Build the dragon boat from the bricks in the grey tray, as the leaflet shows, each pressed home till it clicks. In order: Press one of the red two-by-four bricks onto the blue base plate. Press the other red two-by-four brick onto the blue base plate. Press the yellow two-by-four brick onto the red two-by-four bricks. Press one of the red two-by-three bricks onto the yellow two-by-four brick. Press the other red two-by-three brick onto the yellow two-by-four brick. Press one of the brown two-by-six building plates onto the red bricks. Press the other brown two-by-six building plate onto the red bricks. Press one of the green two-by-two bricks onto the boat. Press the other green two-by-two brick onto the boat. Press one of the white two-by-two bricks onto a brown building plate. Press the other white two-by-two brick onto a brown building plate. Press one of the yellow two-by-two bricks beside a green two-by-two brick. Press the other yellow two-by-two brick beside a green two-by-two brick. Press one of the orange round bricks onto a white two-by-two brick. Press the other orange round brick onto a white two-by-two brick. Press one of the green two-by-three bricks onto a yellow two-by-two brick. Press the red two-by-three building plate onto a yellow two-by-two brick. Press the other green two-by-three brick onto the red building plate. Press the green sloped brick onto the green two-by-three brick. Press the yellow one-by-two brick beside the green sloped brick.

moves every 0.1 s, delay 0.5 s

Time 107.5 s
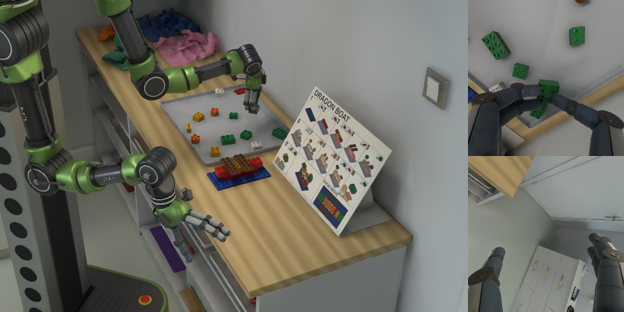C534 R482785570568566469561425473126t500425646i512574647m488574647e380762618 L518813781500600500540500592015t500516629i512485630m488484631e430760733

L499492417499530500500
L499499429499525500500
L499506443499520499500
L499514463499513500500
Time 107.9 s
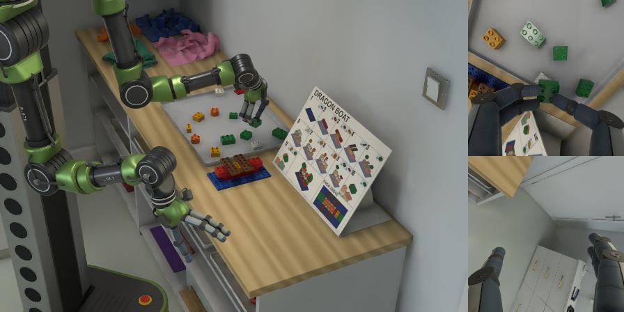C534 R482785570568566469561425473126t500425646i512574647m488574647e380762618 L518809753500600501569500572015t500516629i512485630m488484631e420762727

L499519479
L499516490499503500500t500496498i500503498
hold
hold
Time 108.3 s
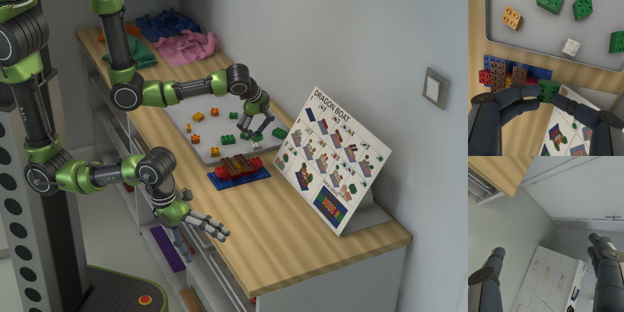C534 R482785570568566469560425473126t500425646i512574647m488574647e380762618 L518808731500600501586500551015t500516629i512485630m488485631e417762725

Lm500503499
hold
hold
hold
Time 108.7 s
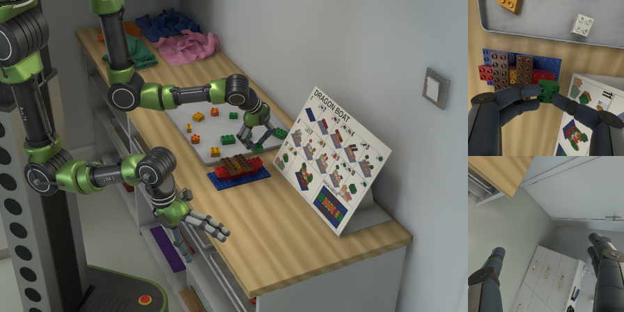C534 R482785570568566469561425473126t500425646i512574647m488574647e380762618 L518813724500600500590500544015t500516629i512485630m488485631e416762725

hold
L500500501
hold
hold
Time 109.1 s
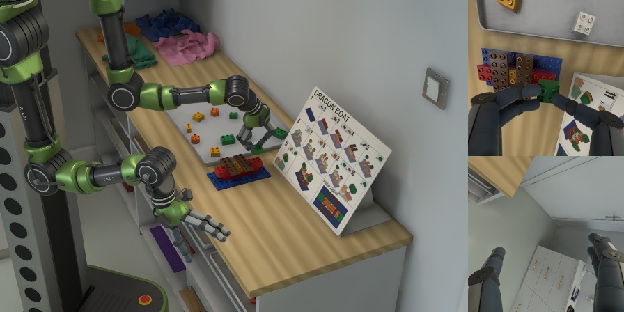C534 R482785570568566469560425473126t500425646i512574647m488574647e380762618 L518813723500600500590500544015t500516629i512485630m488485631e416762725

hold
L499506501498501499500
L499512501497501499500
L499515501497501499500
L499514501
L499510500
L499506500
hold
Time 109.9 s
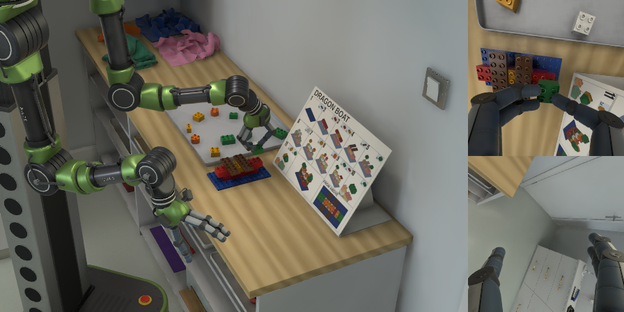C534 R482785570568566469560425473126t500425646i512574647m488574647e380762618 L518814724500600499590500543015t500516629i512485630m488485631e416762725

hold
hold
hold
hold
